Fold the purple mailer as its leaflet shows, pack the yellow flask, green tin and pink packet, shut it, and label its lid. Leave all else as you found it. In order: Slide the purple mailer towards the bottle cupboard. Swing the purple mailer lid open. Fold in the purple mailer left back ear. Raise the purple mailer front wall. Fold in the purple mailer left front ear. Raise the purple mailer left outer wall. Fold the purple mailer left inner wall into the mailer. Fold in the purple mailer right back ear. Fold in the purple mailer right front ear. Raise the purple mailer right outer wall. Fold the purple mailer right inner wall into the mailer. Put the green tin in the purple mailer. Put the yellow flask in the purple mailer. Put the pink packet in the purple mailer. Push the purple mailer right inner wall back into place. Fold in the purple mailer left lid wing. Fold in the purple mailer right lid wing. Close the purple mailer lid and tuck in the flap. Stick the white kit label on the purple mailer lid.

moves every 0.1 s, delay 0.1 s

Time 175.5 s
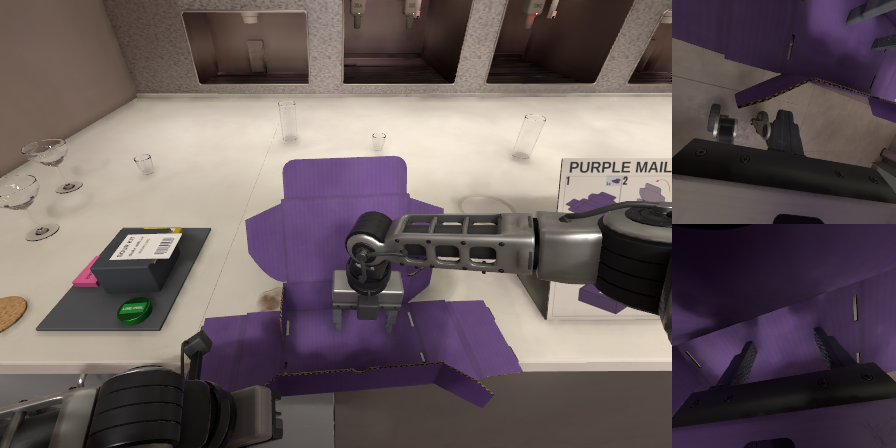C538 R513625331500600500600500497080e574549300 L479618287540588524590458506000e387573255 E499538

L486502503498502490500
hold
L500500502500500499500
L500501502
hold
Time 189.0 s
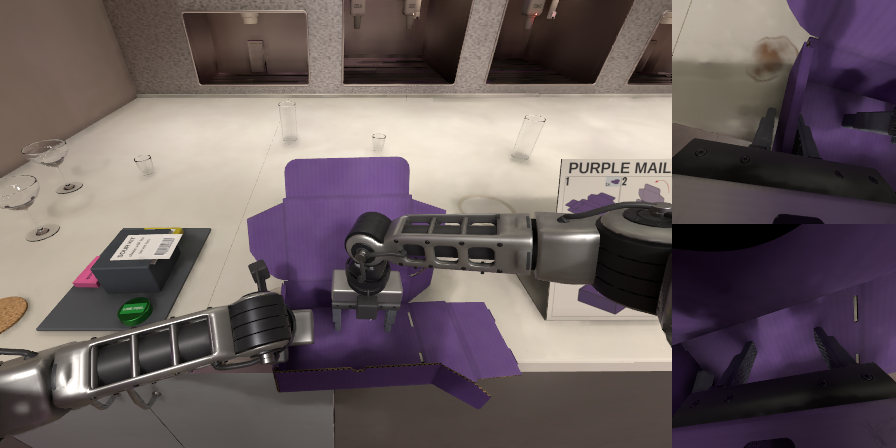C538 R513626332500600501600500496080e574549300 L477623328498587549600498506024e410577278 E499538

R502504497499496501488 L499504501501501502476e500504497
R502493496499494501460 L499496501501502502500
R504485497500495503460 L499495501502502501500
R508479498502498506472 L497496501
R514486497503501510500 L488499502502501500500
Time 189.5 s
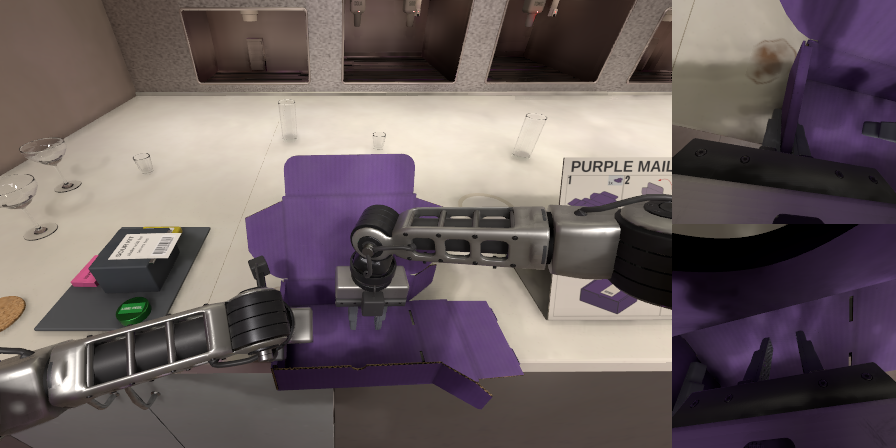C538 R514621330497600501600503502019e577547299 L477621327498587549600500504009e410577277 E499538

R519493497503504513500 L479500504501502500500
R521497496503505514500 L473500505500502500500
R521496496503506514500 L474500505500502499500
R521496497503506513500 L484500503
R521496499503506513486 L495501501500501500521
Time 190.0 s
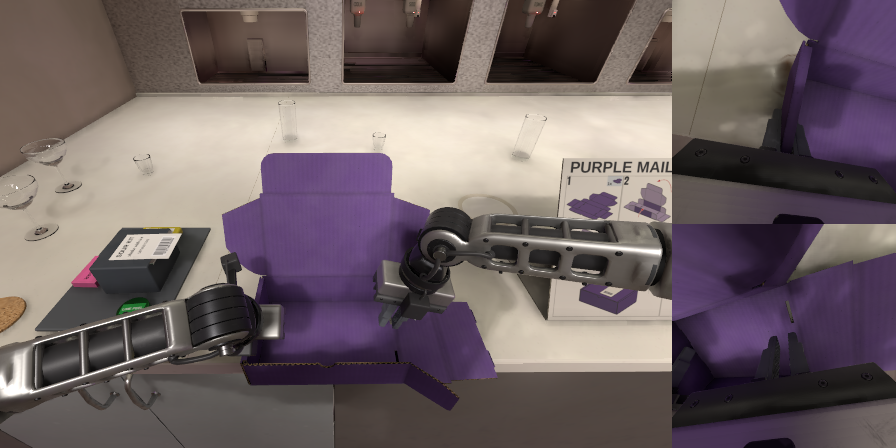C538 R524617328474596508596526494013e597547289 L466621329500586550600500501009e400573273 E499538

R523498504501507513500 L500501504
R525499512499508512500 L500497506499500500500
R525502522497510510500 L500479499493499500500
R525503530496511508500 L500461491486500500514
R525504534495511506500 L502456486483500500500
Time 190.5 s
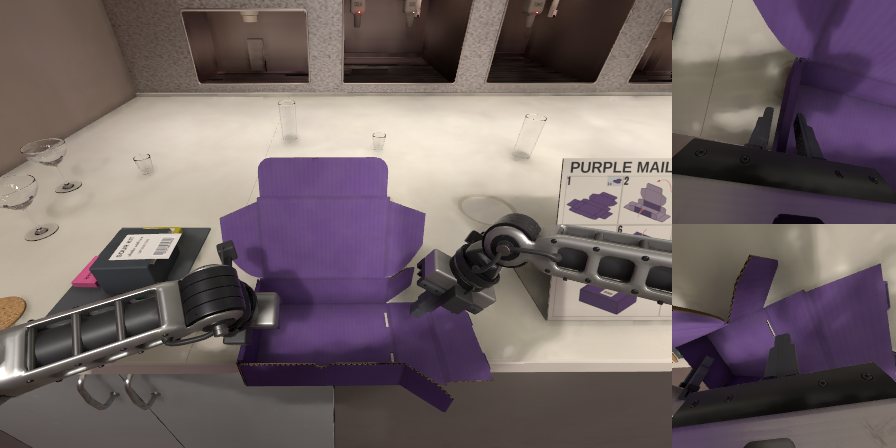C538 R537616334456589513587546480000e609548277 L465615329500590544600500501043e400570274 E499538

R524504535494511506500 L506462485481500500517
R524504536494512506500 L520475491481500500500
R522504536494511506500 L534488498483500500511
R510505536495509506500 L540506503485500500500
R495504537497507505500 L538522506487500500504
